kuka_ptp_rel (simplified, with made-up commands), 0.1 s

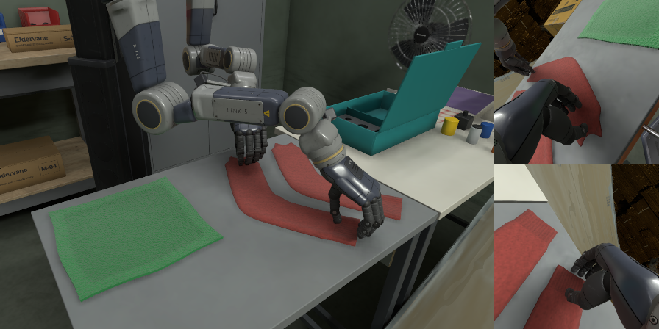R joints 11 20 0 77 1 -59 -2, 566 -282 844, 0 0 -100, 99 -15 0, 30, tips 15 24 124, 21 69 126, 4 69 125, -12 70 122, -28 72 109. L joints -24 -1 -24 100 9 -62 -17, 298 -99 846, 0 0 -100, -46 89 0, 30, tips 15 -24 124, 21 -69 126, 4 -70 126, -12 -70 122, -28 -72 109. Torso joints 669. Base. Camera 502 -849 1262, -21 84 -49, 97 26 3

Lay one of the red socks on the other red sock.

R: PTP_REL {A1 -0.02, A2 0.03, A3 0.00, A4 -0.76, A5 0.00, A6 0.70, A7 0.01}
R: GRIP(30.4)
L: PTP_REL {A1 0.04, A2 -0.03, A3 0.05, A4 -0.73, A5 0.13, A6 0.71, A7 -0.25}
L: GRIP(30.2)
SET_base({forward 0.1, left -0.3, turn_left 0.00})
